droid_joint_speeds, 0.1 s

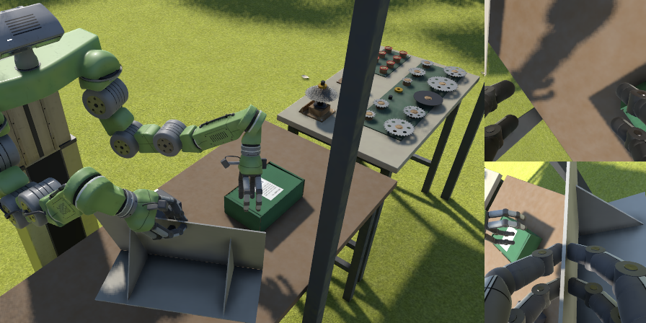R joints 2 47 67 20 98 -141 142, 656 -54 1192, 26 64 -72, 49 -73 -47, 0, tips 18 -5 146, 18 7 146, -18 7 146, -18 -5 146. L joints 19 22 72 29 85 -148 10, 623 276 1000, 24 -33 -91, -67 63 -40, 92, tips 19 54 147, 18 -54 146, -18 -54 147, -18 54 147. Torso joints 618. Base. Camera 1244 -563 2002, -48 61 -63, 78 62 1

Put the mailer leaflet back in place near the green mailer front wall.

[0.00, 0.00, 0.00, 0.00, 0.00, 0.00, 0.00, 1.00, 0.000, 0.000, 0.000, 0.000, 0.000, 0.000, 0.000, 0.000, 0.000, 0.000, 0.000, 0.000, 0.00, 0.00, 0.00, 0.00, 0.00, 0.00, 0.00, 0.27, 0.000, 0.000, 0.000, 0.000, 0.000, 0.000, 0.000, 0.000, 0.000, 0.000, 0.000, 0.000, 0.000, -0.001, 0.011, 0.00]
